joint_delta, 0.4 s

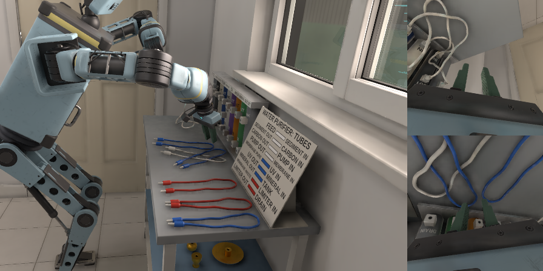R joints 129 41 -116 99 -97 51 -149, 589 -196 62, 30 17 -94, -50 87 0, 28. L joints 146 30 -110 126 -96 94 -43, 452 171 192, 36 34 -87, -70 71 -1, 28. Torso joints 364. Base. Camera 268 -1382 524, 22 91 -35, 97 -21 8

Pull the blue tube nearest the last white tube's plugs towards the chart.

R465498488482486461451492 L500500500500500500500500 B500500500
